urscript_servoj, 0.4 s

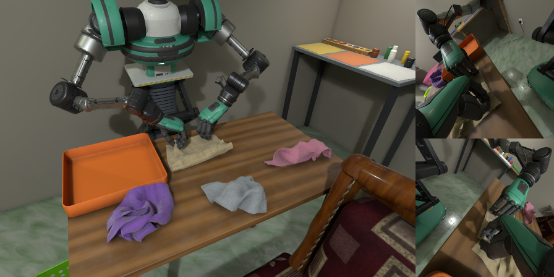R joints 34 40 -34 110 76 -79 -50, 428 -102 14, 1 1 -100, 0 100 1, 0, tips 16 44 121, 20 58 124, 4 58 124, -12 57 121, -27 59 109. L joints 48 39 -53 107 77 -69 -41, 426 36 14, -1 -2 -100, 0 100 -2, 2, tips 15 -43 122, 21 -58 125, 4 -61 124, -13 -58 122, -28 -59 109. Torso joints 199. Base. Camera 1140 -333 541, -73 38 -56, 46 89 1
servoj([0.5920, 0.7020, -0.5897, 1.9163, 1.3191, -1.3761, -0.8700]) # right
rq_move(255) # right
set_thumb([0.016, 0.044, 0.121]) # right
set_index([0.020, 0.058, 0.124]) # right
set_middle([0.004, 0.058, 0.124]) # right
set_ring([-0.012, 0.057, 0.121]) # right
set_little([-0.027, 0.059, 0.109]) # right
servoj([0.8386, 0.6832, -0.9218, 1.8757, 1.3513, -1.2129, -0.7085]) # left
rq_move(250) # left
set_thumb([0.015, -0.043, 0.122]) # left
set_index([0.021, -0.058, 0.125]) # left
set_middle([0.004, -0.061, 0.124]) # left
set_ring([-0.013, -0.058, 0.122]) # left
set_little([-0.028, -0.059, 0.109]) # left
set_torso([0.199])
set_base([0.000, 0.000, 0.0000])

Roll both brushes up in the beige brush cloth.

servoj([0.5921, 0.7014, -0.5906, 1.9145, 1.3183, -1.3759, -0.8712]) # right
set_thumb([0.016, 0.047, 0.121]) # right
set_index([0.020, 0.055, 0.123]) # right
set_middle([0.004, 0.056, 0.124]) # right
set_ring([-0.012, 0.055, 0.121]) # right
set_little([-0.027, 0.056, 0.109]) # right
servoj([0.8389, 0.6824, -0.9219, 1.8746, 1.3515, -1.2128, -0.7091]) # left
rq_move(255) # left
set_thumb([0.015, -0.044, 0.124]) # left
set_index([0.021, -0.052, 0.125]) # left
set_middle([0.004, -0.054, 0.125]) # left
set_ring([-0.013, -0.047, 0.122]) # left
set_little([-0.027, -0.049, 0.109]) # left
set_base([0.000, 0.000, -0.0001])
